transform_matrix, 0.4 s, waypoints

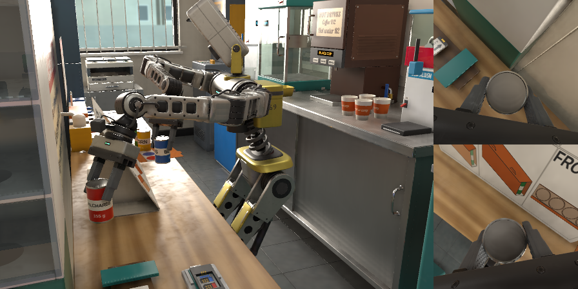R 370 148 104, 27 32 -91, 76 -66 0, 53. L 592 611 150, 43 30 -85, 58 -81 0, 53. Base. Camera 592 1490 505, -29 -92 -28, -95 30 -1
right matrix: 0.595 0.755 0.275 0.370 0.684 -0.656 0.320 0.148 0.422 -0.002 -0.907 0.104; gripper: 0.053
left matrix: 0.692 0.580 0.430 0.592 0.494 -0.814 0.305 0.611 0.527 0.002 -0.850 0.150; gripper: 0.053
base: 0.000 0.000 0.000

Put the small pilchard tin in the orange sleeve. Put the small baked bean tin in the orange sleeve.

right matrix: 0.595 0.755 0.276 0.370 0.683 -0.656 0.320 0.148 0.423 -0.002 -0.906 0.105; gripper: 0.044
left matrix: 0.692 0.580 0.430 0.592 0.493 -0.815 0.306 0.610 0.528 0.000 -0.849 0.174; gripper: 0.044
